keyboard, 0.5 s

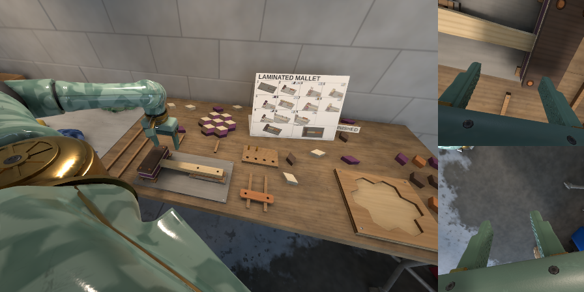R 518 407 -125, 0 100 0, 67 0 74, 48. L -203 433 424, -1 100 0, -98 -1 19, 74. Base. Camera 554, 0 72 69, 100 0 0

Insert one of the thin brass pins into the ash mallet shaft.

L> d137 f7 w31 e1
